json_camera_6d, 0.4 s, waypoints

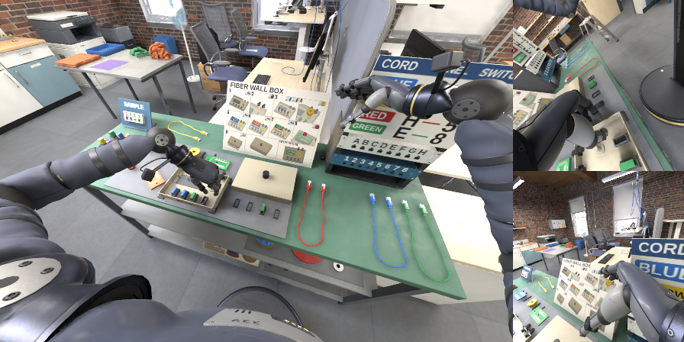R 225 -170 449, -71 22 67, 9 -91 40, 96, tips 15 -12 123, 21 106 124, 4 106 125, -13 107 122, -28 104 102. L -159 72 586, 3 66 75, -97 -16 18, 9, tips 15 -30 124, 15 -65 126, 7 -43 74, -10 -41 66, -21 -40 59. Base. Camera 562, 0 -65 -76
{"right": {"position": [0.225, -0.170, 0.449], "rotation": [-0.703, -0.342, -0.623, 0.092, -0.913, 0.397], "gripper": 0.096, "thumb": [0.015, -0.012, 0.123], "index": [0.021, 0.106, 0.124], "middle": [0.004, 0.106, 0.125], "ring": [-0.013, 0.107, 0.122], "little": [-0.028, 0.104, 0.102]}, "left": {"position": [-0.159, 0.072, 0.586], "rotation": [-0.238, 0.734, -0.636, -0.971, -0.163, 0.175], "gripper": 0.009, "thumb": [0.015, -0.030, 0.124], "index": [0.015, -0.065, 0.126], "middle": [0.007, -0.043, 0.074], "ring": [-0.010, -0.041, 0.066], "little": [-0.021, -0.040, 0.059]}, "base": [0.000, 0.000, 0.000]}

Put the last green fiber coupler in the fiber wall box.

{"right": {"position": [0.225, -0.170, 0.449], "rotation": [-0.703, -0.342, -0.624, 0.092, -0.913, 0.397], "gripper": 0.096, "thumb": [0.015, -0.012, 0.123], "index": [0.021, 0.106, 0.124], "middle": [0.004, 0.106, 0.125], "ring": [-0.013, 0.107, 0.122], "little": [-0.028, 0.104, 0.102]}, "left": {"position": [0.004, 0.082, 0.564], "rotation": [-0.281, 0.727, -0.627, -0.960, -0.209, 0.188], "gripper": 0.010, "thumb": [0.015, -0.029, 0.124], "index": [0.015, -0.065, 0.126], "middle": [0.006, -0.043, 0.074], "ring": [-0.010, -0.041, 0.066], "little": [-0.021, -0.040, 0.059]}, "base": [0.000, 0.000, 0.000]}
